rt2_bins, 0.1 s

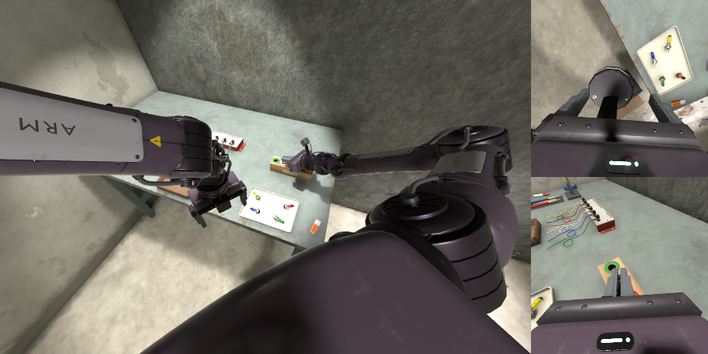R 550 -423 881, 84 18 -51, 21 -98 0, 4. L 370 -67 1030, 0 0 -100, 0 -100 0, 110. Camera 118 -44 1474, 52 -33 -79, -53 -84 0

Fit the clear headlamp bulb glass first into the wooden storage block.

0 128 128 128 128 128 128 179 128 128 128 128 128 128 0
